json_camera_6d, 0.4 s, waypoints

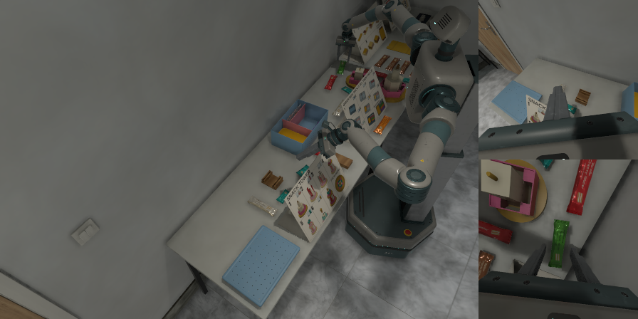R 755 -731 2444, 10 64 76, -93 -22 30, 62. L 272 -12 1512, -70 43 57, 6 -77 64, 0. Base. Camera 1560, -10 -64 -76
{"right": {"position": [0.755, -0.731, 2.444], "rotation": [-0.361, 0.737, -0.571, -0.927, -0.219, 0.304], "gripper": 0.062}, "left": {"position": [0.272, -0.012, 1.512], "rotation": [-0.713, -0.478, -0.513, 0.055, -0.768, 0.638], "gripper": 0.000}, "base": [0.000, 0.000, 0.000]}

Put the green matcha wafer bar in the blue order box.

{"right": {"position": [0.765, -0.693, 2.506], "rotation": [-0.353, 0.740, -0.573, -0.930, -0.212, 0.300], "gripper": 0.062}, "left": {"position": [0.272, -0.011, 1.512], "rotation": [-0.713, -0.478, -0.514, 0.055, -0.768, 0.638], "gripper": 0.000}, "base": [0.000, 0.000, 0.000]}
